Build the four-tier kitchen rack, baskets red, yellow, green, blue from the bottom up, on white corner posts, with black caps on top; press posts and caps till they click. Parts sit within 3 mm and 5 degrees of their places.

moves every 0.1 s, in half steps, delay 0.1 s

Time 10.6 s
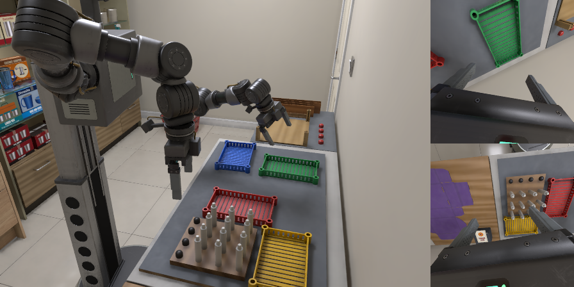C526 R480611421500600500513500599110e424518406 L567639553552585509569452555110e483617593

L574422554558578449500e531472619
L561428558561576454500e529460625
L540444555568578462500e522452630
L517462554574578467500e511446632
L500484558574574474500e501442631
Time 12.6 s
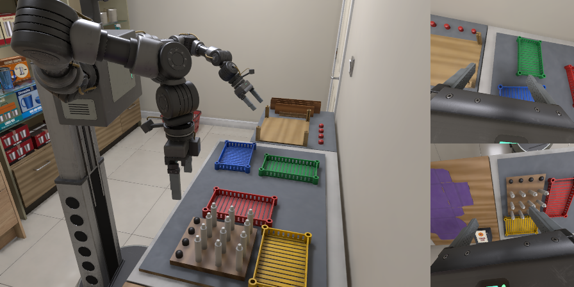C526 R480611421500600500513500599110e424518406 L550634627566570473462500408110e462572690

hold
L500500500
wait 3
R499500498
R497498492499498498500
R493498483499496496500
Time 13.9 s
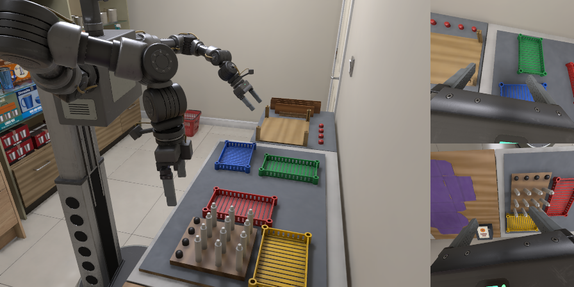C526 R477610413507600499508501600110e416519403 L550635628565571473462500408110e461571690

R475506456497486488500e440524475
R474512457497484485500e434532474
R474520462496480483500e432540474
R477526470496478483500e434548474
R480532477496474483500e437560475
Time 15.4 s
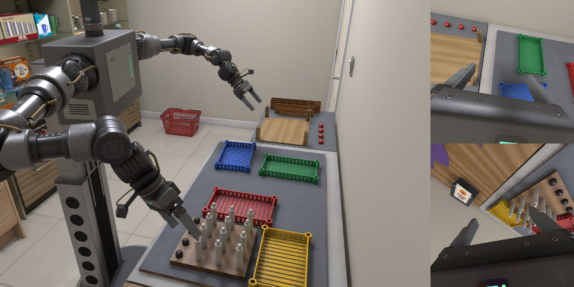C526 R484636409553585495441541570110e389571389 L550635628565571473462500408110e461572690

R590504599460442483500e587570521
R587502622458430487500e600556527
R579498642456420488500e606540532
R567494655453412491500e606528532
R556490655452410489500e606516540
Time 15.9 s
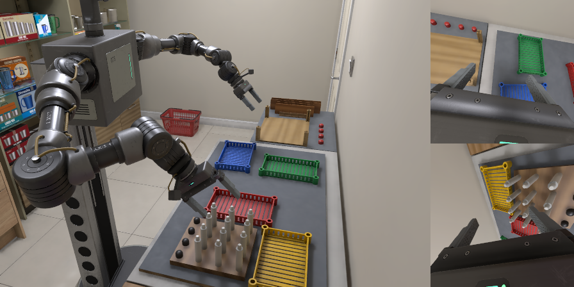C526 R506638439565576502424564507110e412588395 L550635628565571473462500408110e461571691

R543484647451412487500e600504541
R535480638449414486500e598488542
R527476626448418484500e593476541
R519476615449424481500e585472544
R514474604449428481500e579468546
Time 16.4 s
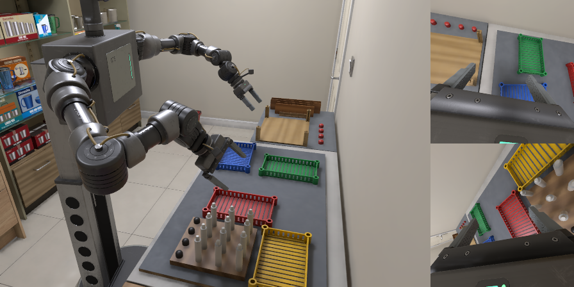C526 R516633474566573518458556429110e439588406 L550635628565571473462500408110e461572691

R509476588452436482500e569464543
R505478576454442482500e561462541
R502482561458450485500e553460536
R502482549463456484500e542462534
R501486540468462488500e535468527
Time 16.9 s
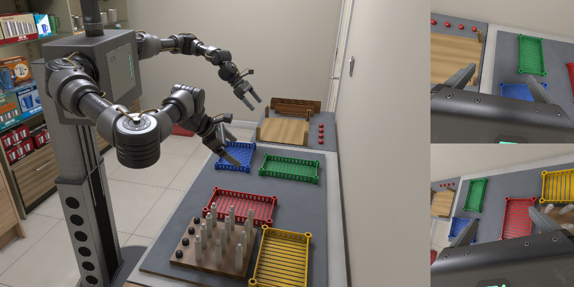C526 R518627495566571524511522403110e456579417 L550635628565571473462500408110e461571690

R499488534473468489500e527474523
R500490524480476492500e519478518
R498494516486484493500e513482516
R498498508491490497500
hold
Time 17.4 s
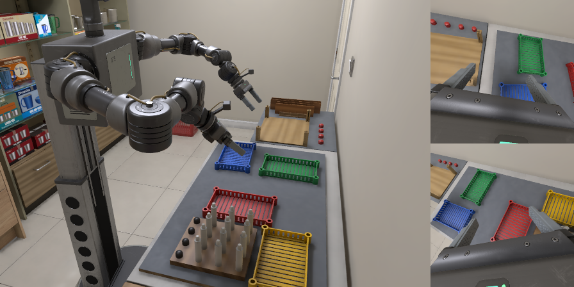C526 R517625502566571525534501406110e463572423 L550635628565571473462500408110e461571691

hold
R494508492500502500460
R488520482500504500460
R477538465500508500460
R467554447500512500460
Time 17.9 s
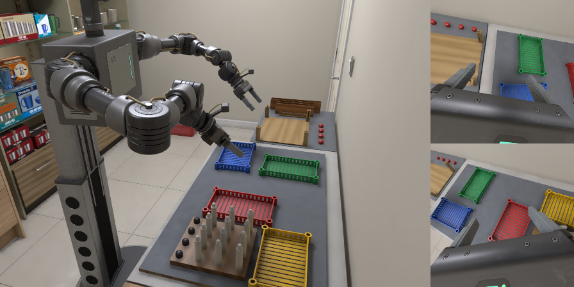C526 R516628500567571523533500406100e462573422 L550635628565571473462500408110e461571691

R459570436500516500460
R456576431502518499460
R454578427502520499474
R454576427500520500500
R457572435500516500500
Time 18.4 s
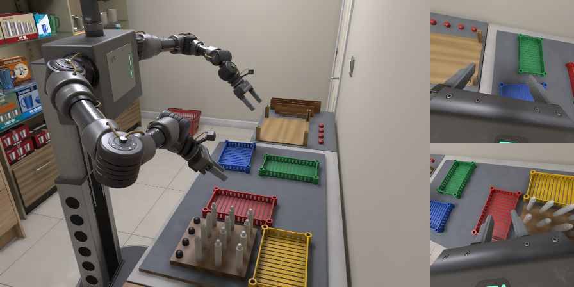C526 R505646483570571513519500402038e446587411 L550635628565571473462500408110e461571691

R461564442500514500500
R470546455500510500500
R482526473500506500500
R492514488
hold
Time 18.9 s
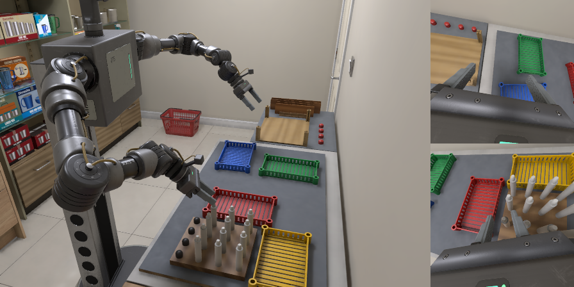C526 R498659471570571506509500400038e426597403 L549634628565571473462500408110e461571691

hold
hold
hold
R503508501
R510520501
R518538502e501524512
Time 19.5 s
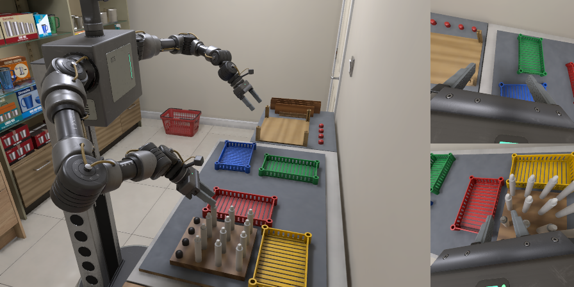C526 R498659471570571506509500400038e425598403 L550635628565571473462500408110e461571691

R522550504e501532516
R518556502e499534517
R513552501501500497500e498530516
R507540500e498522511
R503528501e498516508
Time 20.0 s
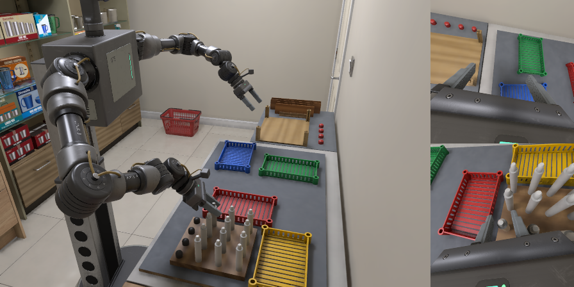C526 R502672472570571507509500400038e425605406 L550635628565571473462500408110e461571691

R501514502e499510506
R500506500
hold
R499500498500500500462
hold
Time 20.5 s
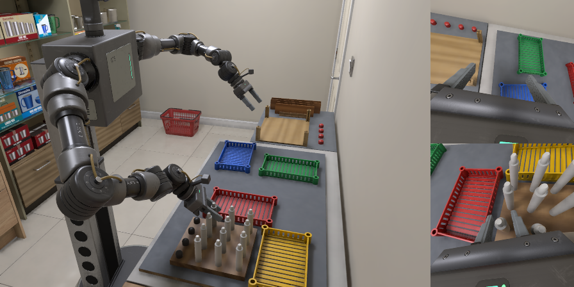C526 R503675472571570507509500400038e425607408 L550635628565571473462500408110e461571691

hold
hold
hold
hold
R500498500
R500486500
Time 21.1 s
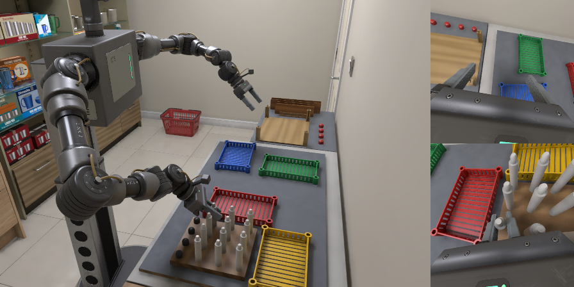C526 R503675472571570507509500400018e425607407 L550635628565571473462500408110e461571691

R501472502
R504454502
R509444506
R528458517498494501500 L500500500
R552478535498488501500
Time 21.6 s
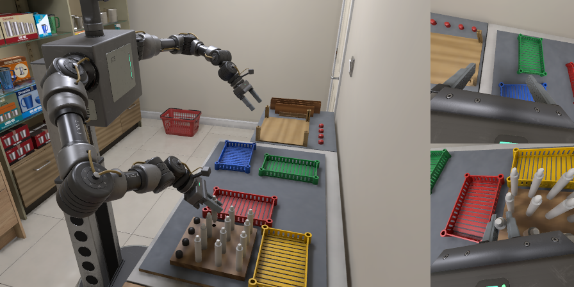C526 R504667472571570507509500400018e427603406 L550635628565571473462500408110e461571691

R575492551501482502500
R588496559501480502500
R594498562500476500500
R596496564500474500500
R594496565500474500500
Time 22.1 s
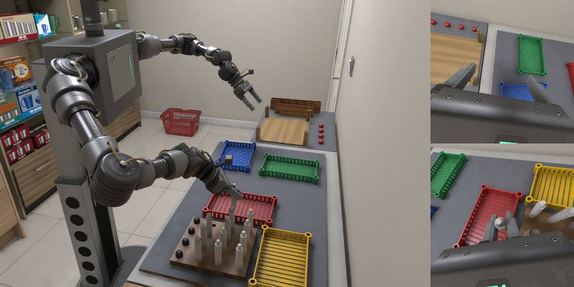C526 R522664485568571517524500403018e443602415 L550635628565571473462500408110e461572690

R594496565500474500500
R596498564500474500500
R593496560499476498500
R587496557499478498500
R574498549500482500500
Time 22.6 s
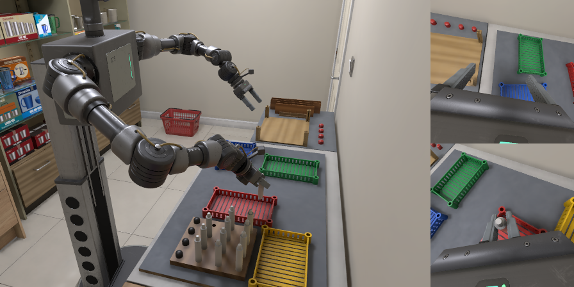C526 R547664501562571533546500411018e461601433 L550635628565571473462500408110e461571690

R552504535500488500500
R529508519
R512508507
hold
hold
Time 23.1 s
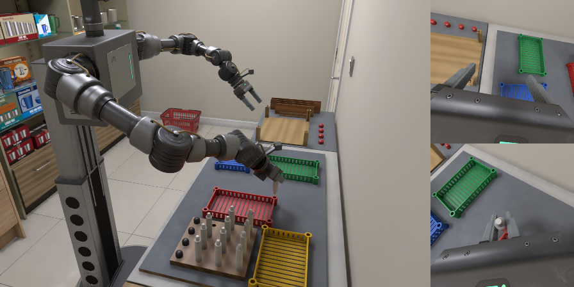C526 R559665510559571538554500416018e470599446 L550635628565571473462500408110e461572690

hold
hold
R500504500502500499500
R499510498
R499520498
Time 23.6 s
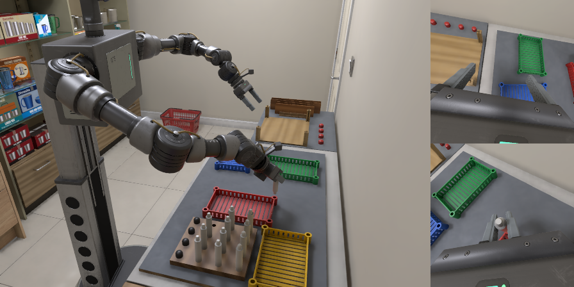C526 R559665509560571538554500416018e469599446 L550635628565571473462500408110e461572690

R499524498
R498524501
R500522500
R498520501
R500516500
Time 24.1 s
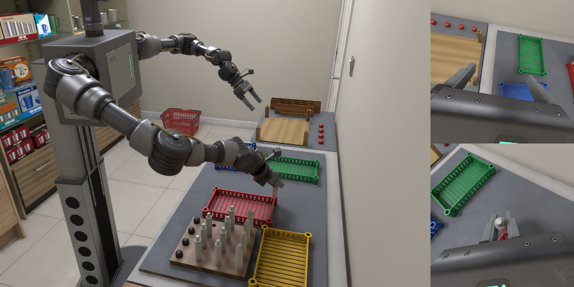C526 R559671509560570539554500416018e469602448 L550635628565571473462500408110e461572690

hold
hold
hold
hold
R502514499
R502520499499500503500
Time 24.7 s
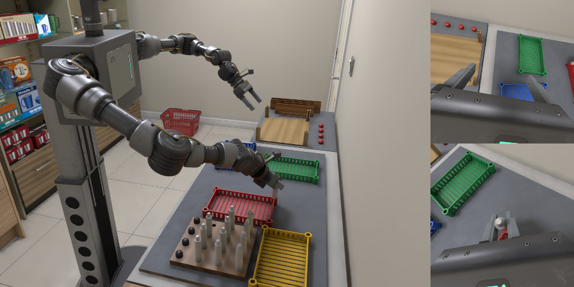C526 R559672509560570539554500416018e469603448 L550635628565571473462500408110e461572690

R501528497
R502532496
R503534498498500504500
hold
hold
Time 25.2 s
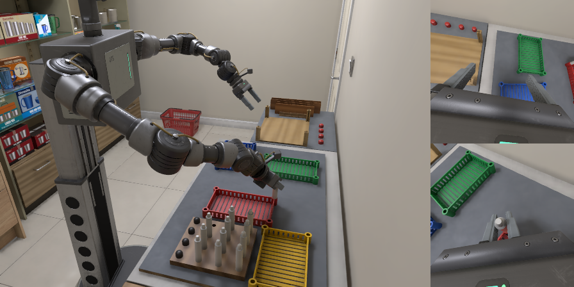C526 R559672509560570539554500416018e469603450 L549634628566570473462500408110e461571690

R502534496
hold
R501530497
R502522499498500501500
R502514499500500500500
R500506500
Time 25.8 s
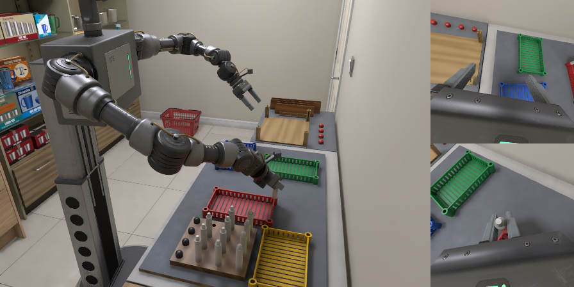C526 R559672509560570538554500416018e469603449 L549634628566571473462500408110e461572690

R500504500500500500520
R501502502
hold
hold
hold
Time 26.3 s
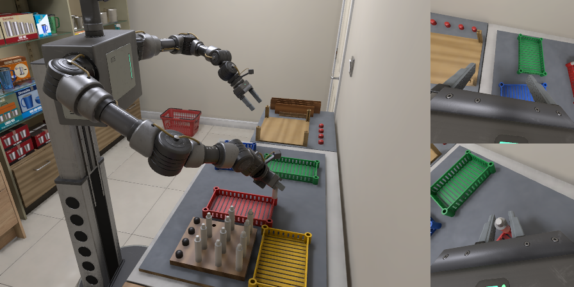C526 R559672509560570538554500416035e469603449 L550635628565571473462500408110e461572691

R499500498
R495494496
R490486492
R477472487
R462462480500502500500
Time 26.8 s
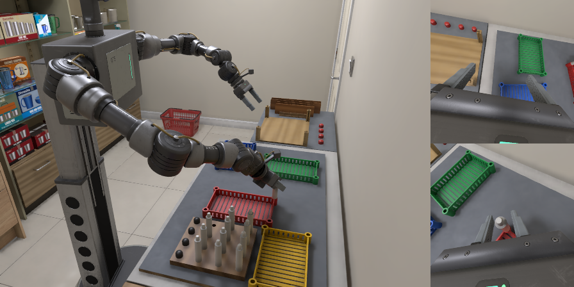C526 R558671509560570538554500416038e468603447 L550635628565571473462500408110e461571691

R439462471500510500500
R418472464500518500500
R401482460500526500500e445502426
R397484458500532500500
R401486456501534502500
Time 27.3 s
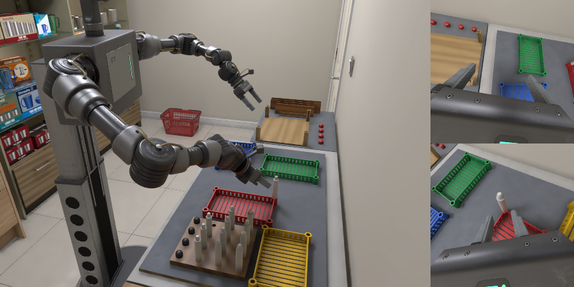C526 R542663501564570531543500410038e458601430 L550635628565571473462500408110e461572690

R401488449501536502500
R413490445500532500500
R424494445500530500500
R435496442500528500500
R441496441500530500500
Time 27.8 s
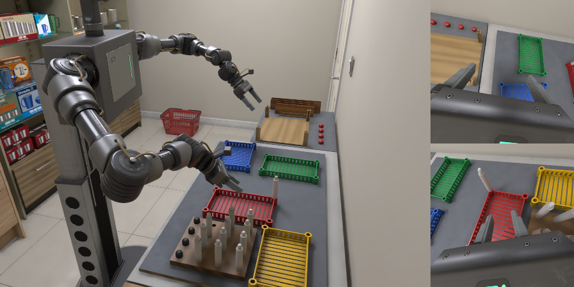C526 R518660488570570511516500401038e445603417 L550635628565571473462500408110e461572691

R437498431500532500500
R433498422500534500500
R433500415499534503500
R440500415498530501500
R454502427498522501500
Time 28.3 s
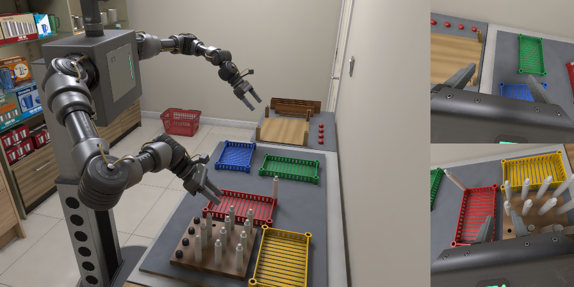C526 R501659470571570492488501401038e435602410 L550635628565571473462500408110e461572691

R468506449500514500500
R484504472500508500500e480488485
hold
hold
hold
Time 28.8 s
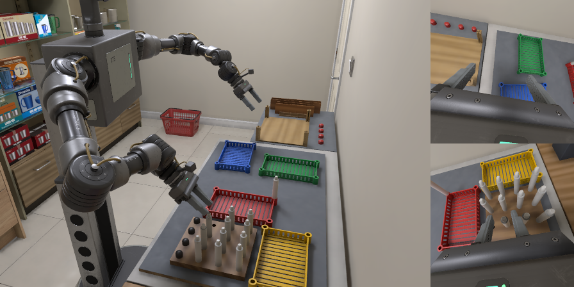C526 R494659458569570483476500403038e429599405 L550634628565571473462500408110e461571691

hold
R503510501501500502500e484504494
R506520498e467510491
R511532495e464512490
R517540493e475514495
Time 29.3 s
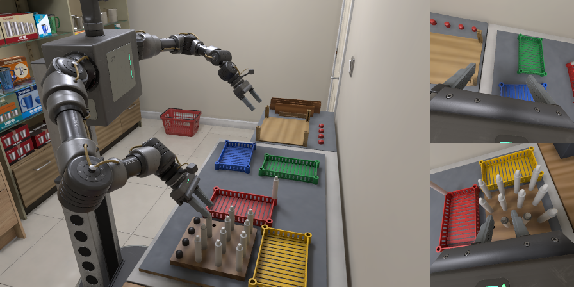C526 R495661458568571483476500403038e426600404 L550635628565571473462500408110e461571690

R518544495
R515546497
R511544498
R508536497
R503522498
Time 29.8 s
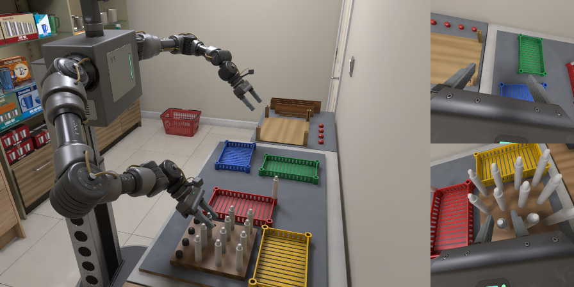C526 R498673457568571483476500403038e423604405 L550635628565571473462500408110e461572691

hold
hold
hold
R500500500499500498462
hold
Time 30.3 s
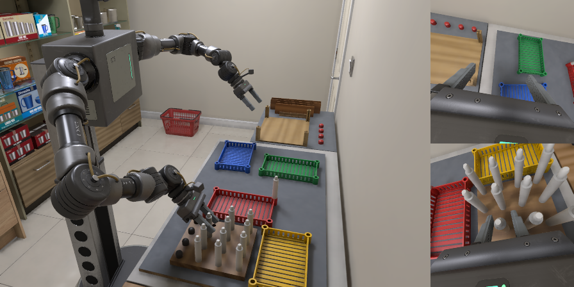C526 R499675457569571483476500403038e424605406 L550635628565571473462500408110e461572691

hold
hold
hold
hold
R498494501
R498482501
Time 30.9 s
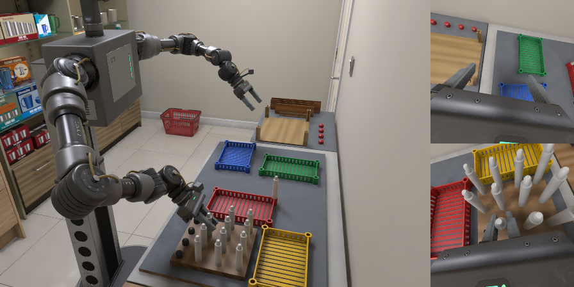C526 R499675457569570483476500403018e424605406 L550635628565571473462500408110e461572691

R499466503501500502500
R501450504
R503448515500496500500
R505464535500488500500
R506484559498478501500
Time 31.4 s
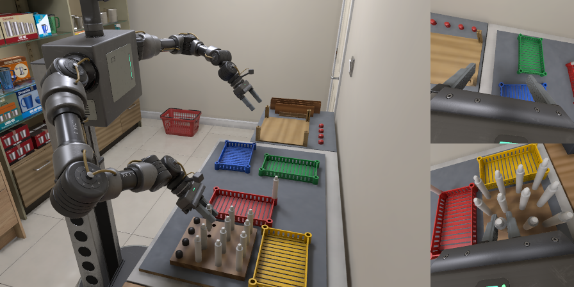C526 R499666458569571484477500403018e424602404 L550635628565571473462500408110e461572691

R507496579498468501500
R508498591500462500500
R508498591502462499500
R507498587502462499500
R505498583500460500500e532502519
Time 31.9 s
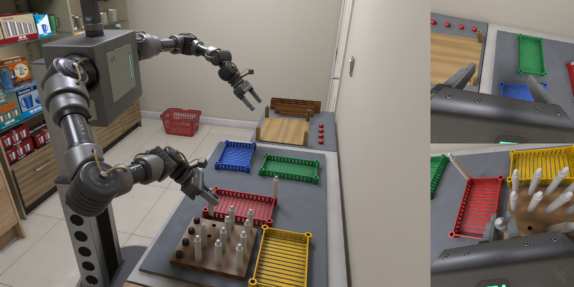C526 R501664478571571503504500400018e430605409 L550635628565571473462500408110e461572690

R504498582500460500500e536498522
R506498580500462500500
R506498580501460502500
R502498583501460502500
R504498584500462500500
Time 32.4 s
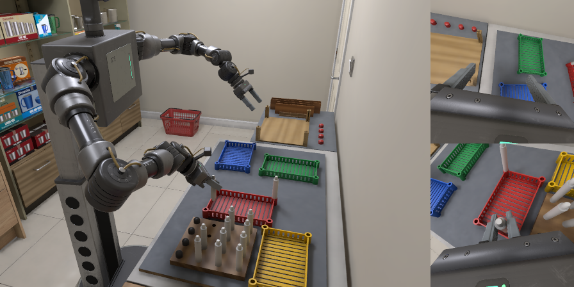C526 R502664499565571527538500407018e439606415 L550635628565571473462500408110e461572690

R504498589500462500500
R505498586500464500500
R502498578500468500500
R501502562500476500500
R501506538500486500500
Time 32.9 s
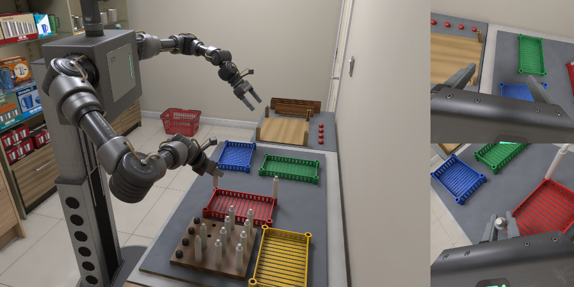C526 R503663521553571546566500424018e450607425 L550635628565571473462500408110e461572690

R499508517
hold
hold
hold
R500500500
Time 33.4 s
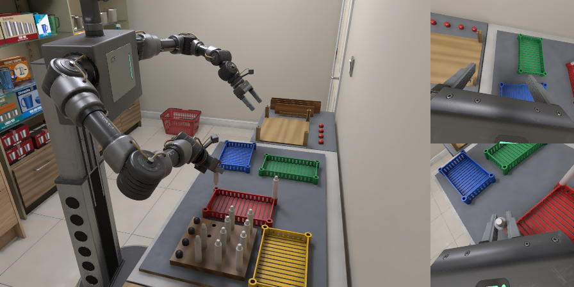C526 R503665526550571549570500429018e453608429 L550635628565571473462500408110e461572690

hold
R500504500
R500510500
R500518500501500497500
R502522499
R501528497
